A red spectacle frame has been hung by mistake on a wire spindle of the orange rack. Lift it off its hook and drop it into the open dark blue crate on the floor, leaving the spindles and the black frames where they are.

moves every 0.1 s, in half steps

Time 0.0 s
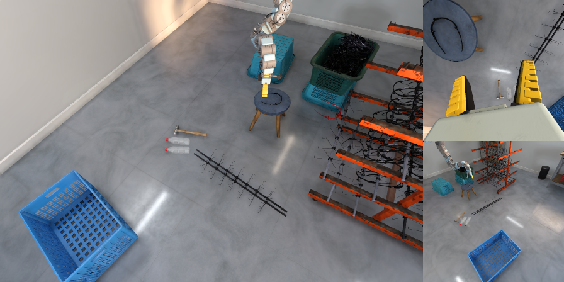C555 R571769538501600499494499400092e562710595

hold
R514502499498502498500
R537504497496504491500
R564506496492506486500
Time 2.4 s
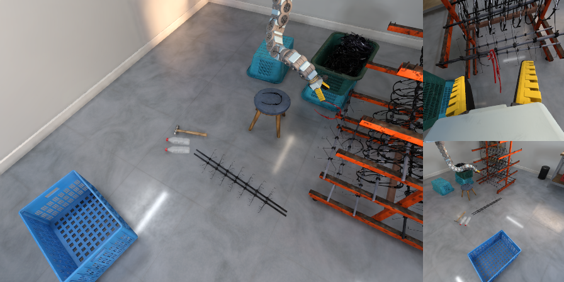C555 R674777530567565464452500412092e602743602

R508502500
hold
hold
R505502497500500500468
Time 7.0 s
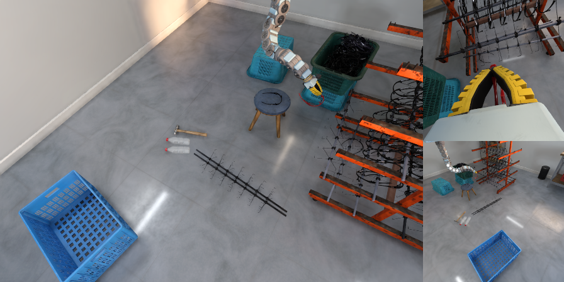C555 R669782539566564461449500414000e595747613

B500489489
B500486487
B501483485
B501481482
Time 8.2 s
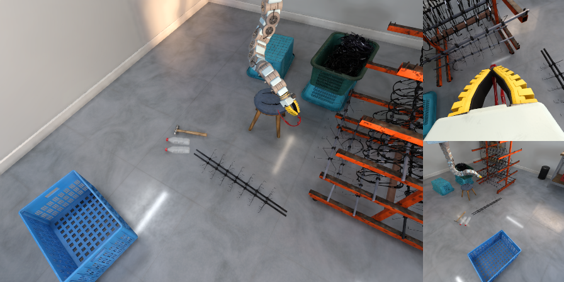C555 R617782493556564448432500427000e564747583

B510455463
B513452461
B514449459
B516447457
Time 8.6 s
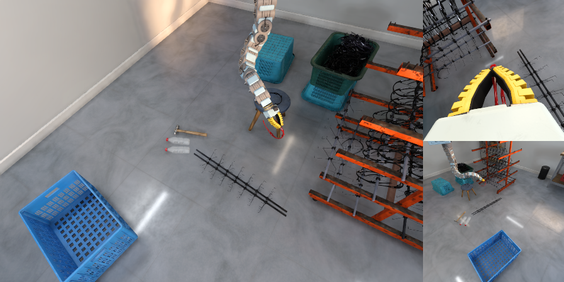C555 R585782468549564441423500436000e544747564

B520446456
B522444455
B524442453
B528441452
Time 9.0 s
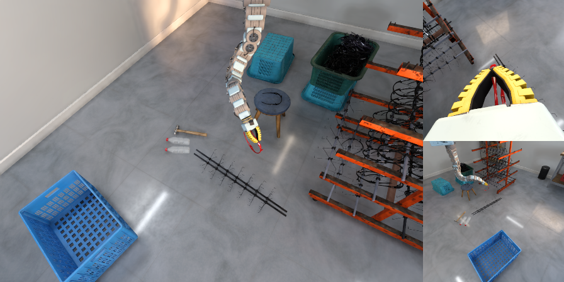C555 R552782445541564435416500446000e520747543

B531441452
B534440451
B538440450
B541440449
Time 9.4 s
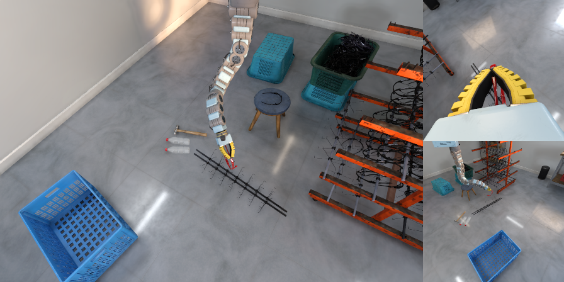C555 R504782415530564429408500461000e494747520

B543441449
B546443448
B548444448
B550446448
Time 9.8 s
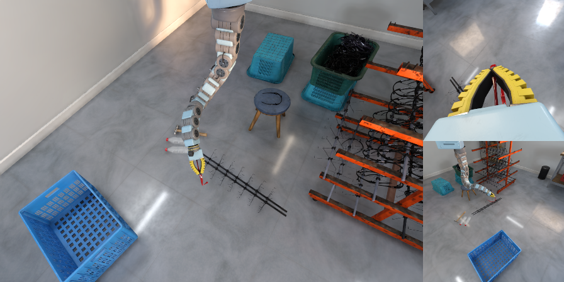C555 R466782394520564426403500475000e466747498

B553449449
B555451449
B556453449
B556456449
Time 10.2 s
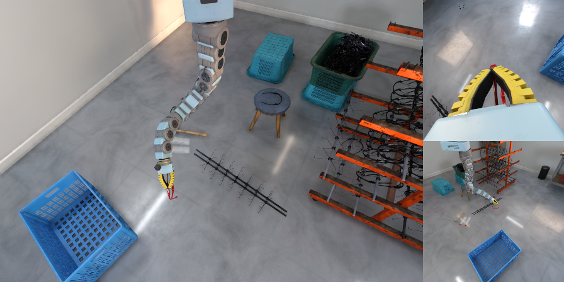C555 R418782372506564423400500493000e441747476

B557460450
B557463451
B557466452
B557470453
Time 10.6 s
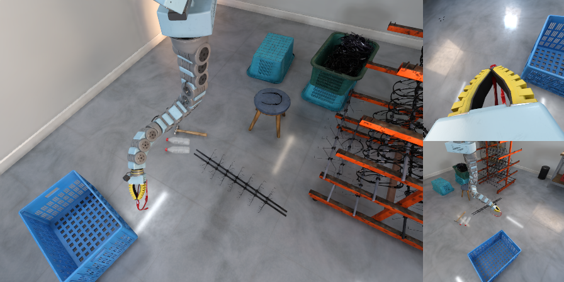C555 R380782358494564423400500508000e417747458

B555472454
B554475455
B553479456
R502500498 B550482458
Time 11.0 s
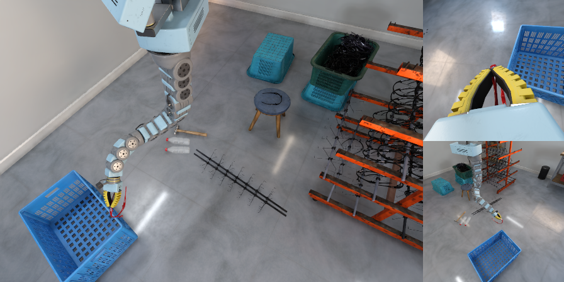C555 R348782349484564425402500522000e397747443

B548484460
B545486462
B543488463
B541491465
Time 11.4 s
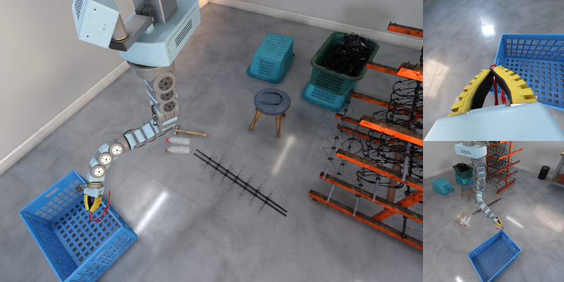C555 R322782345475564427406500533000e382747432

B538493467
B535494469
B532495471
B529496474
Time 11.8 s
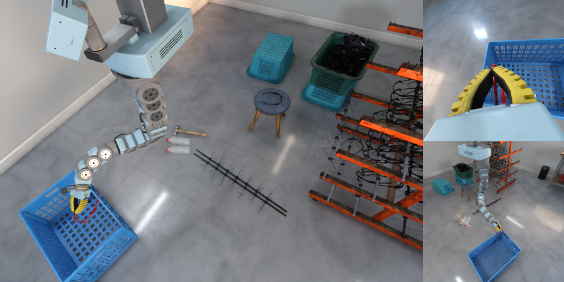C555 R304782344468564430409500542000e371747425

B526497476
B524498478
B521499481
B517500484
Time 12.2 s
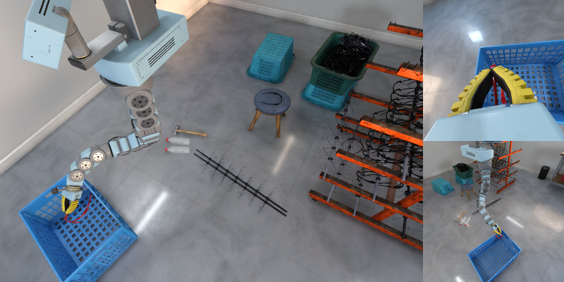C555 R294782344464564432412500547000e364747420

B514500486
B512499488
B510499491
B507500493
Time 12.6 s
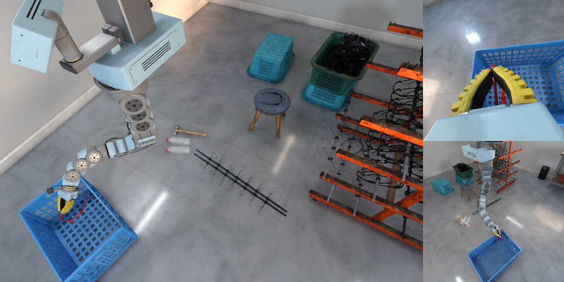C555 R287782345461564434414500551000e361747418

B504501496
hold
hold
hold
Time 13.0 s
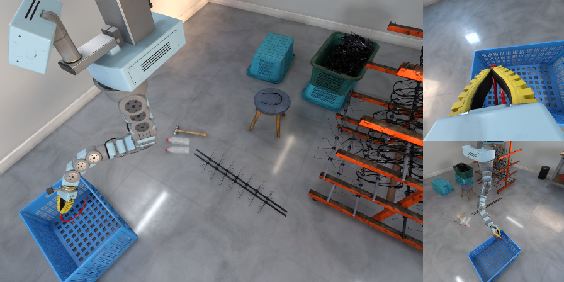C555 R286782345461564434414500551000e360747418

R488512486502504498500
R478526467503508496500
R470546456505512497500
R468562455506514499500
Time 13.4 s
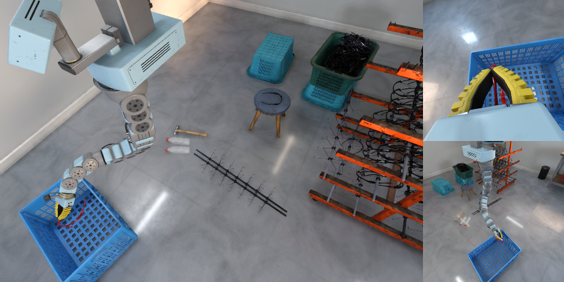C555 R281790338459566437417501556000e357748410

R474578463507514497500
R481586472507514497500
R486590479506512499500
R489590484506512499500
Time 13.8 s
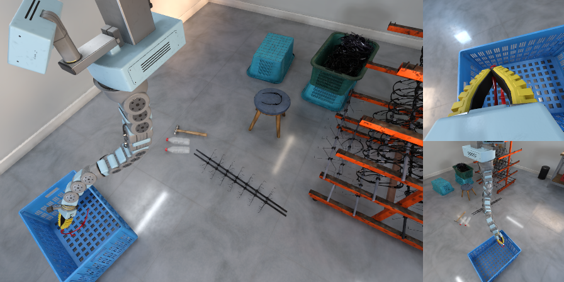C555 R277807332456569443421501562000e354753397

R494594489506510499500
R493590493506510499500
R495572495504510499500
R498556498
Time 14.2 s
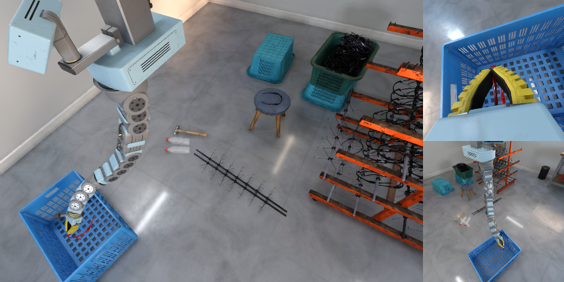C555 R275828330453571447426501567000e352756387

R501530496
hold
hold
hold
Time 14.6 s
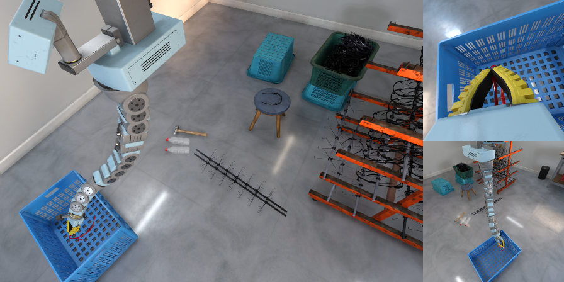C555 R275830330453572448426500567000e351756385

R500500500500502500539
hold
hold
hold
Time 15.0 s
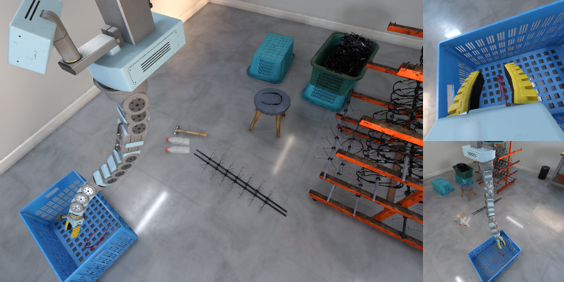C555 R275830330453572449427500568045e351756385

hold
hold
R502492502500498500540
R503478505500496500540
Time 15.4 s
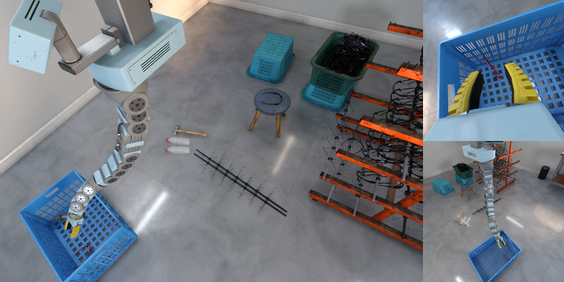C555 R276829330453572448426500567052e351756385

R505458507498496502540
R511436508496492501532
R512422510495490503500
R514418515495490503500
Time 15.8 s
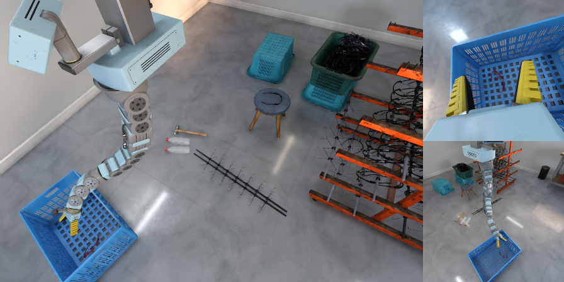C555 R278814333454570445423500564092e355755394

R510422510493490503500
R509442508496492501500
R504462503496494501500
R502482498
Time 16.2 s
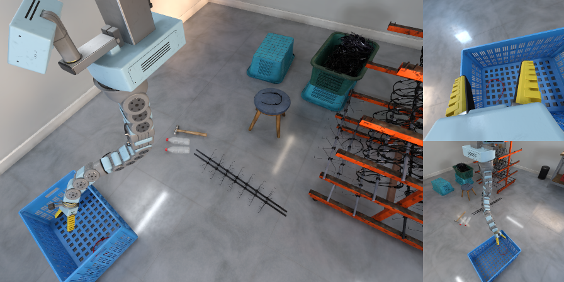C555 R280803334456568442420499560092e358753401

hold
hold
hold
hold
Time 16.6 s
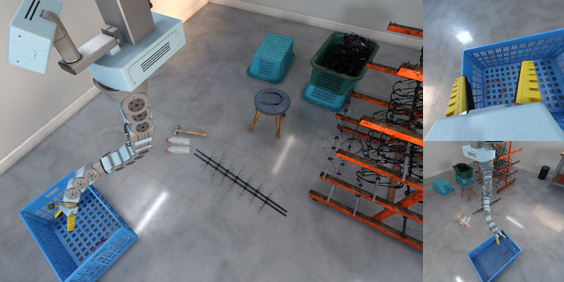C555 R280803334456568441420500560092e358753401

hold
hold
hold
hold
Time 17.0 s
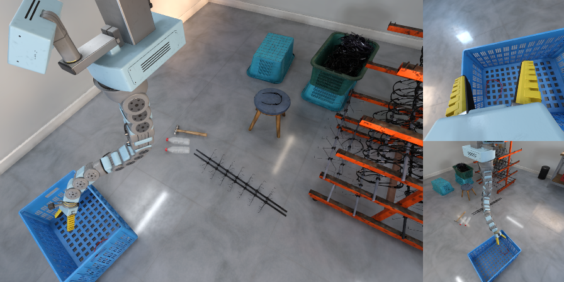C555 R280803334456568441420500560092e358753401

hold
hold
hold
hold
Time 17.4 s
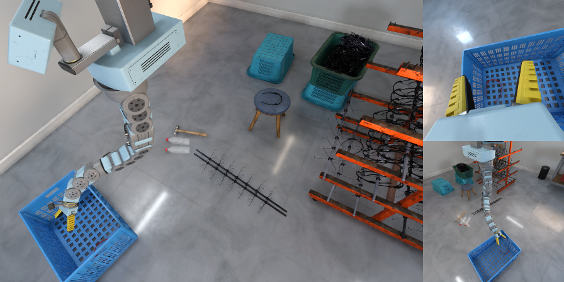C555 R280803334456568441420500560092e358753401

hold
hold
hold
hold
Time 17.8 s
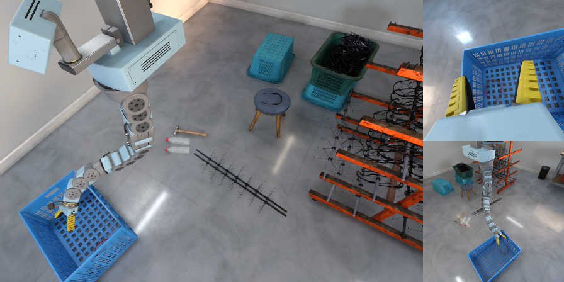C555 R280803334456568441420500560092e358753401

hold
hold
hold
hold
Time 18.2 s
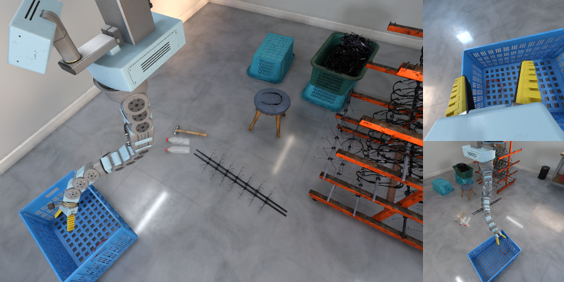C555 R280803334456568441420500560092e358753401

hold
hold
hold
hold
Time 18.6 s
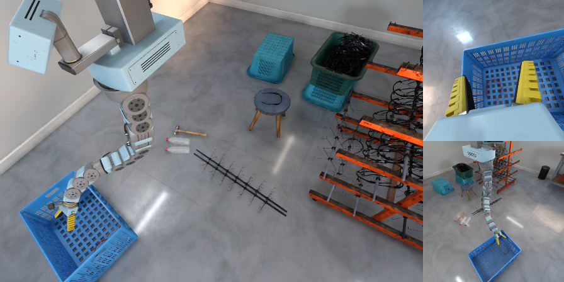C555 R280803334456568441420500560092e358753401

done
